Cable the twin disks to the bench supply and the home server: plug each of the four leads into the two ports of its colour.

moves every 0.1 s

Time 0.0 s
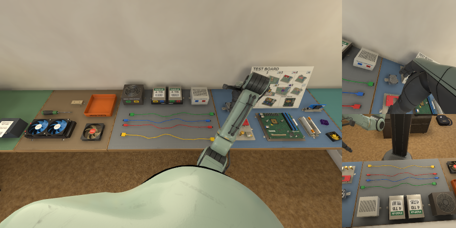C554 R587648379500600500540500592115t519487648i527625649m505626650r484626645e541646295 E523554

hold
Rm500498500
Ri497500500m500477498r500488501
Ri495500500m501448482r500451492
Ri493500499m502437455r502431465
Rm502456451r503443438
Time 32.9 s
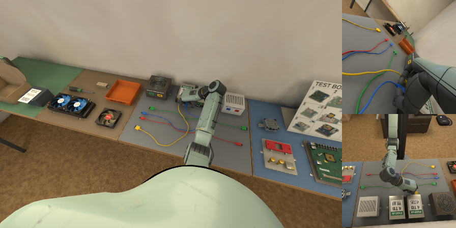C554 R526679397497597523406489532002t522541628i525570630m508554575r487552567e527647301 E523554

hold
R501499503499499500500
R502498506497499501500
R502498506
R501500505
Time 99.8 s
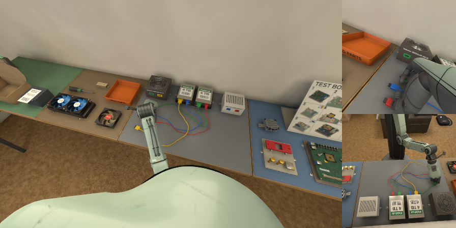C554 R461687388473596510530498595012t522534629i523578630m508552589r487548579e495663274 E523554

R504503514
R504500514
R504497511i500502501
R502491506
R500486501
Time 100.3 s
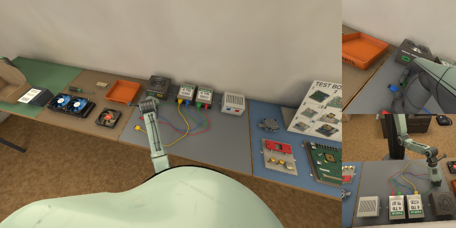C554 R463685394473596511530498595012t522534629i523579630m508552589r487548579e494661279 E523554

R500490498
hold
R500500500
hold
R500500499
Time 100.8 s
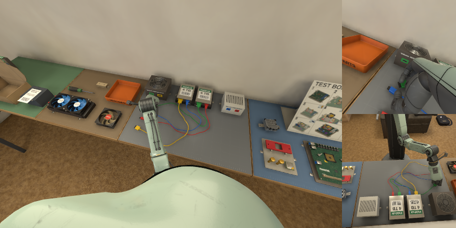C554 R463683393473596511530498595012t522534629i524579630m508552589r487548579e494661279 E523554

R500500491
R499500481
R499500471
R498501466501500500500
R498501471
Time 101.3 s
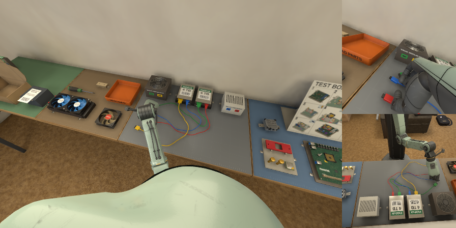C554 R462683382473595512530497595012t522534629i524579630m508552589r487548579e496665269 E523554

R499501481
R500501491
hold
R500500500
hold
R499501500
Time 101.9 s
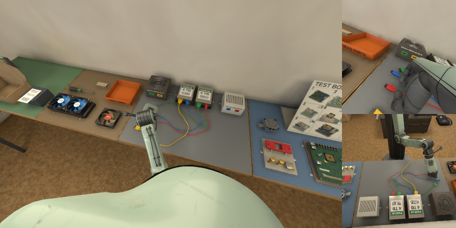C554 R462683377473595512530497595012t522534629i524579630m508552589r487548579e497666265 E523554

R495504501
R490508503
R492511503
R496511501
R499509500
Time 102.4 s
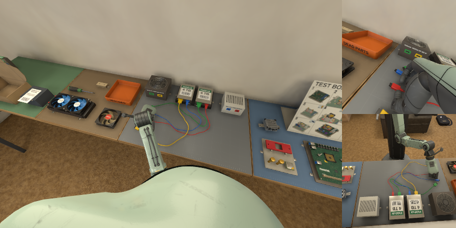C554 R459688377473596512530497595012t522534629i524579630m508552589r487548579e496666265 E523554

R500506500
R500504500
R500504500
hold
Rt500499501
Rt500501501i500498500
Rt500504501i500495500
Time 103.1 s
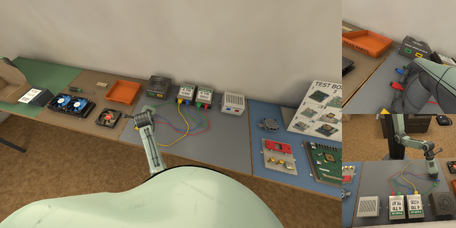C554 R458688378472595512530497595011t522535628i524578631m508552589r487548579e496666265 E523554

hold
Ri501495500
Ri501495500
Ri501495500
Rt499503500i500495500
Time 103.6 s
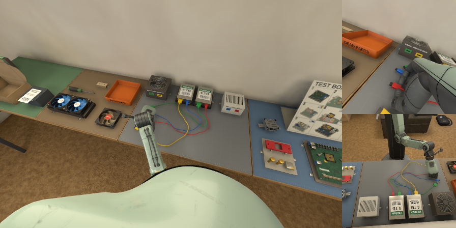C554 R458688378472595512530497595004t523538628i525570631m508552589r487548579e496666265 E523554

Ri500498500
Rt500502499i500498498
Rt501507496i502492495m500500497r500500497
Rt501513494i502487492m500500496r500500496
Rt501514494i502487493m500500496
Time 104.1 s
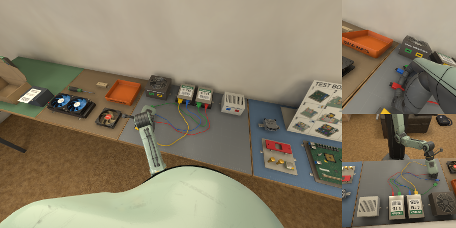C554 R458689378472595512530497595003t523539627i524568630m508552586r487548576e496666265 E523554

R501502500t501515494i503486492m500500496r500500497
R501496500m500500496r500500497
R501488500t501516494i503485492m500500496r500500497
R505478500501503500500t501513495i502487493m500500496r500501497
R511471499501508500500t501508497i501490495m500500496r500501497
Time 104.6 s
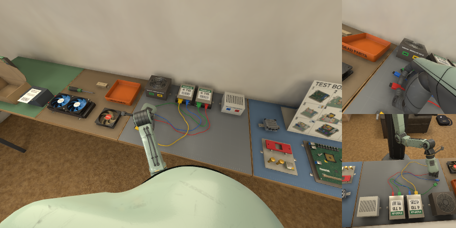C554 R460682377473595513534496594001t522540628i526568631m508553580r487549571e496666266 E523554

R521464497500514501500t501505498i500493496m500500497r500501497
R532460496501518502500t501507497i500491495m500501497r500501497
R544469495501520501500t501509496i501490494
R553480495500520501500t502511495i502488493r500502498
R558491494500518501500t502513494i502487492
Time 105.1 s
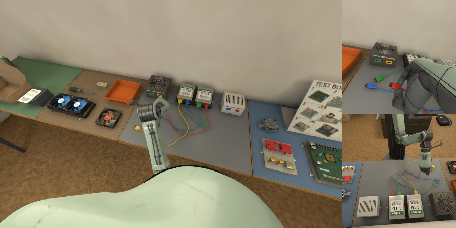C554 R482666375476594524563496577002t522539628i525568631m508554576r487551567e497665268 E523554

R561498494501516501500t502514494i502486492
R561502494501516500500t502515493i503485491
R561501494501516500500
R560501494501516500500
R560501494501516500500
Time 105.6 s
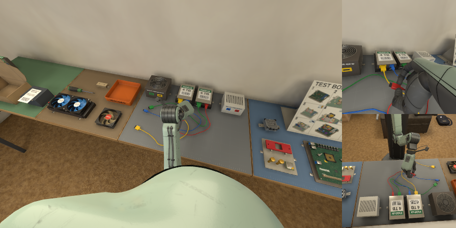C554 R516666372482593532583497555002t523540628i528568631m508554576r487552567e503666264 E523554

R560501494501516500500
R560501494501516500500
R560501494501517499500
R560501494502517499500
R560501494502516500500
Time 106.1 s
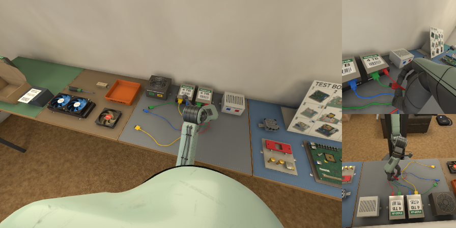C554 R549667368492592538596497528002t523540628i528568631m508554576r487552567e509666265 E523554

R560501494501516500500
R560501494501516499500
R560501495501516499500
R560504495502517499500
R558509497502518499500t503515493
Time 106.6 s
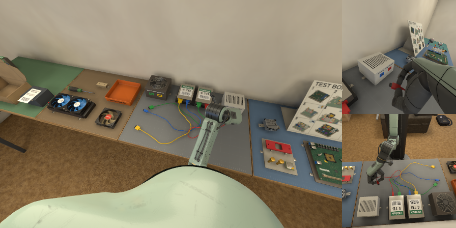C554 R582668365504591542600497498002t523540628i528568631m508554576r487552567e517664271 E523554

R552521501502520498500
R544530505501521498500
R532527512501516499500
R522518517501510499500
R513509518501505499500
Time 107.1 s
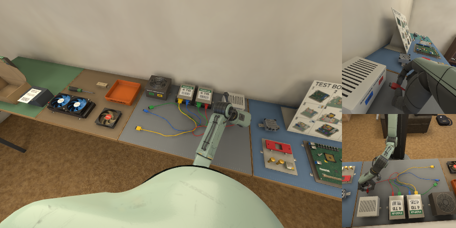C554 R601680370516590541596496471002t523540628i528568631m508554576r487552567e523660279 E523554

R506503516500502499500
R502500509t503513494i499486491
R500500503t503509496i498490494m500501499
Rt502506497i495493495
hold
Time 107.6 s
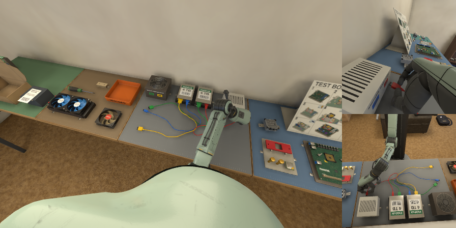C554 R602680374517590540595496470003t525539628i524568630m508555575r487552567e525658283 E523554

Ri500494496
Ri501494497
hold
R500498501495496501500
R501496502489492503500
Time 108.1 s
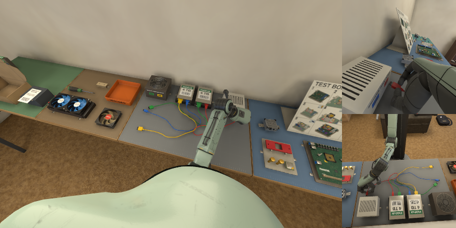C554 R602680374514592536596495474003t525539628i525568630m508555575r487552567e525658284 E523554

R502495504489492503500
R502496504493495502500
R501497504496498501500
R501499504
R501500503
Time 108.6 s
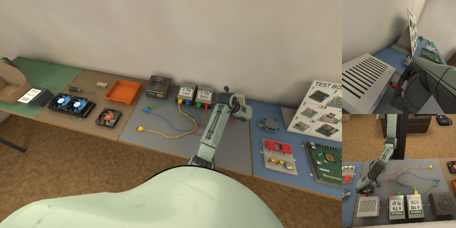C554 R603679375510596528598496481003t525539628i525568630m508555575r487552567e528654289 E523554

R501501502
R500500502
R500500502
R500500503
R501500503500501500500
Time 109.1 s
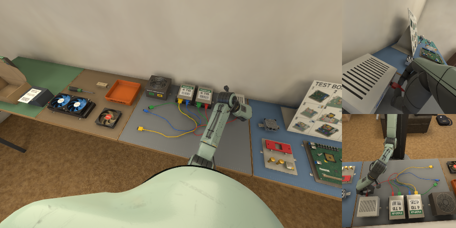C554 R603679377510596528598496480003t525539628i525568630m508555575r487552567e529653290 E523554

Rt500508497
R500499502t500510497i501492496m500500501
Rt501511496i502490495
Rt501512495i502488494
Rt502514493i503487492
Rt501515493i503485491
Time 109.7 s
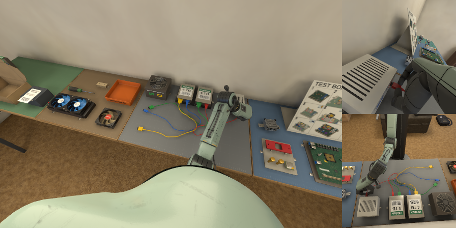C554 R603679377510596528598496480003t524540628i526568631m508555576r487552567e529653291 E523554

Rt501516492
R499500502500501500500t503523487i503477484m500499500r500500501
R498499502499501500500t503525485i502475481
R498499502498501500500t504526485i503473481
Rt504527484
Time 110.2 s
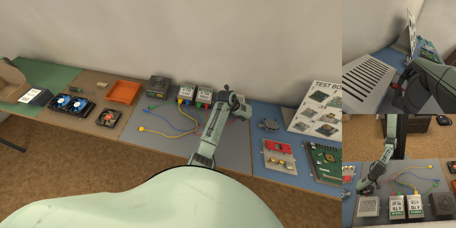C554 R603678377510596526597496478002t523540629i525569631m508554576r487552568e529653292 E523554

R500500502500501500500r500500499
R500500503500501500500
R500501504500501500500
R500501504500502500500
R500500504
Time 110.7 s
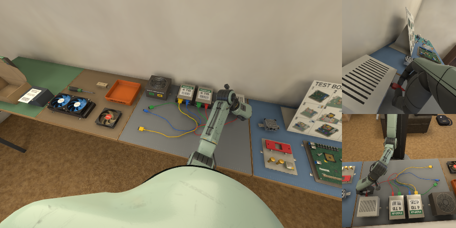C554 R603678377511596526597496475002t523540629i525569632m508554576r487552567e529652293 E523554

R501500505500501500500
hold
hold
R499500504500504501500
R499500505501507502500
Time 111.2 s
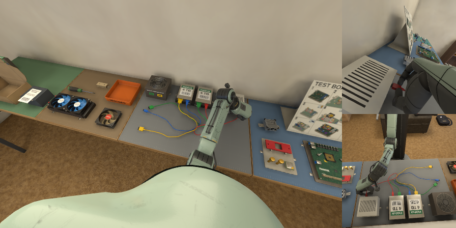C554 R604678378511596525595497470002t522540629i525569632m508554576r487552567e530651295 E523554

hold
hold
R500500504500500500500
hold
hold
R500501504499497498500
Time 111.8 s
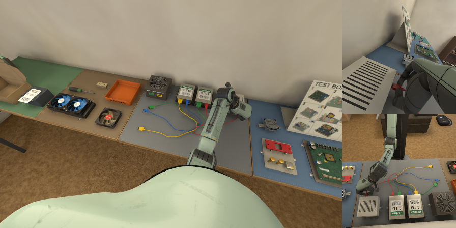C554 R604678378512596526595497468001t521541629i525569632m508554576r487552567e530650296 E523554

R501501505499494496500
R501500505500495497500
hold
R500500504500499500500
hold
hold
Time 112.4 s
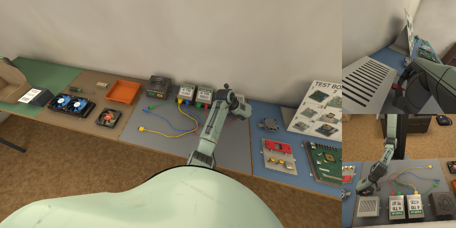C554 R604678378513596526596494473001t521541629i525569632m508554576r487552567e529651294 E523554

R500501506500502501500
R500501507500503502500
R500500507
hold
R501499505501500500500
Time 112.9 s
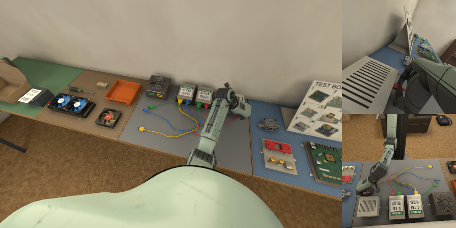C554 R604679379512596525595496470001t521541629i525569632m508554576r487552567e530650296 E523554

hold
hold
R501499503500498500500t507525485i506474480
R500499502500497500500t507521488i505477484m500501499
R500500501500497500500t506517491i504481487
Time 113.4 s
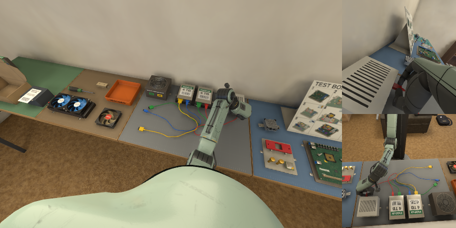C554 R604678379512596526596496472002t522540629i524569632m508554575r487552567e530651295 E523554

R500500500499497500500t506514493i504484489
R500501500499498500500t504513494i503486491
R500500500500499500500t504511495i503487492
Rt503511496i502488493
Rt503510496
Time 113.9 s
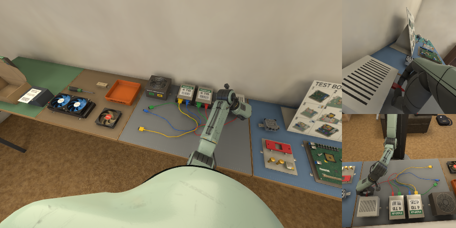C554 R603679378511596526597496475003t524539629i524568631m508555575r487552567e529652293 E523554

Ri502489494
Rt502509496i502490494
Rt502507497i502492496
Rt501502499i501497499
Rt500499500i500501500
hold
Rt500499500
Ri499501500
Rt500497500i499503500
Rt500493500i499509499m500499504r500498504
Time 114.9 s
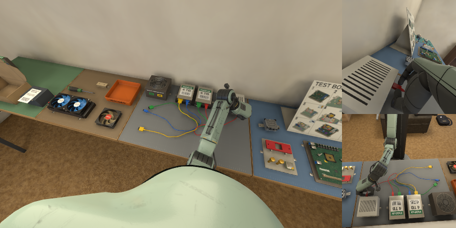C554 R604678378511596526597496475008t523536629i524572632m508555575r487552567e529651293 E523554

Rt500491501i499511499m500499507r500497507
Rt499492500i499510499m500500507r500498509
Rt499497499m500500507r500499507
Rt499500499i500502500m500499506r500500505
Rt500502500m500499505
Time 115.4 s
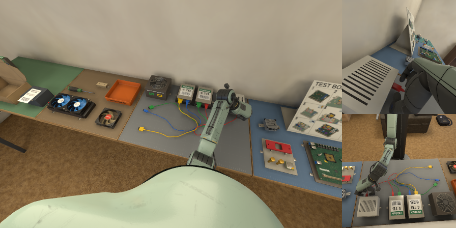C554 R604678378511596526597496475021t522528629i523583631m508553587r487549578e529651293 E523554

Rm500499504r500500502
Rt500501500
hold
R500498499500499500500
R498490496
R493483493500497500500
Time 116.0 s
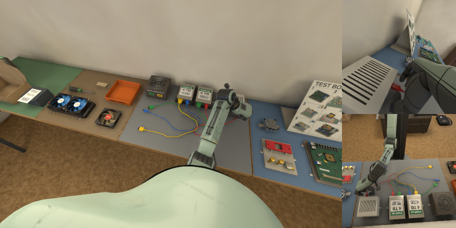C554 R603677377511596526597496476019t523530629i523583631m508552590r487549580e529652293 E523554

R479480487500491500500
R466481483500486500500
R454485486500482500500
R444490494500479501500
R439496503500479501500
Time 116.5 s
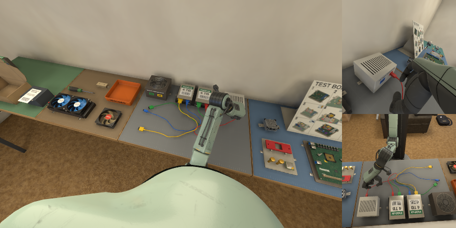C554 R583668372503596529600495503019t523530629i523583631m508552590r487549580e521659282 E523554

R438500510500480501500
R438502513499480501500
R438502514500480501500
R437502514500481502500
R437502514500481502500
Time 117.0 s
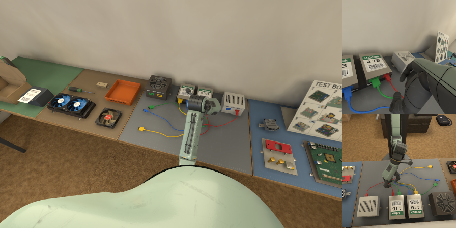C554 R548668379493596528592496539019t523530629i523583631m508552590r487549580e511662277 E523554

R437502514500481501500
R437502514500480501500
R438502514500480501500
R438502514500481502500
R437502514500481502500
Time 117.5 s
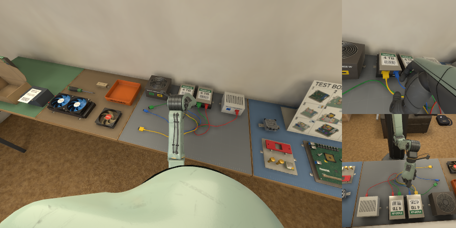C554 R514669386483596523572497569019t523530629i523583631m508552590r487549580e504663277 E523554

R437502514500480501500
R438504514500480501500
R439508513500480502500
R448518511500481502500
R460530507500482501500
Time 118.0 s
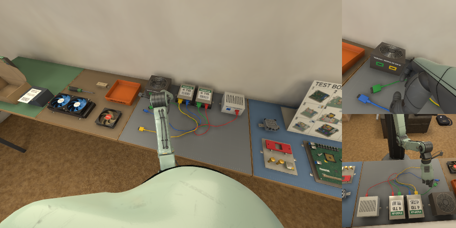C554 R482673393475596514543498590019t523530629i523583631m508552590r487549580e498661281 E523554

R473530504500486501500
R484522502500491501500
R492512501500495501500
R497505500
hold
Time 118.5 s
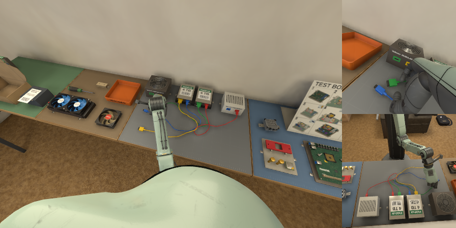C554 R473683394473596509528499596019t523530629i523583631m508552590r487549580e498661280 E523554

hold
R496500498501503500500i500499500
R491500495502506500500t499504500i500495500
R486500492503509499500t500503499i500496499m500500499
R485499492503510499500t501512496i502489495m500500497r500500497
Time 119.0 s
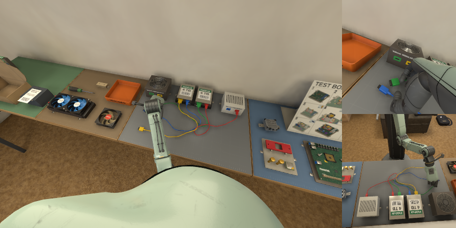C554 R469683393474595514536496593015t522532629i523580630m508552590r487549580e496662277 E523554

R487500493502509499500t500501500i500499500m499500500r500499500
R490500495502507499500t500501500i500498500m500500501
Rt500506498i501493498m500500498r500500498
Rt500498501i500502501m500500501r500501501
R500500500i499505502
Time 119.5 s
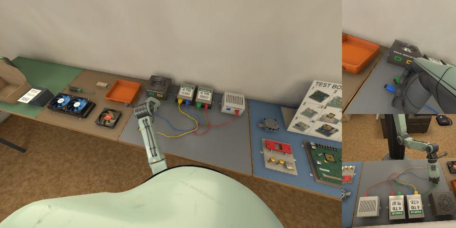C554 R465683391477595520545493589004t523539627i524572628m508552588r487548578e494663274 E523554

Rr500500502
R499501500
R495504503
R490507504500499500500
R491509502
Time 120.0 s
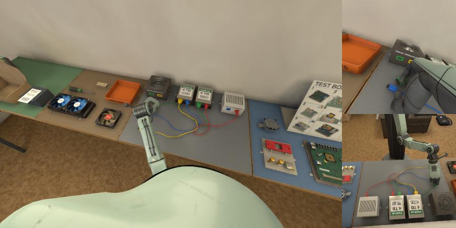C554 R463685392477595519545493589012t522534629i523579630m508552590r487549580e493663275 E523554

R495508498
R497506494
R497503492
R497502492
R497503493
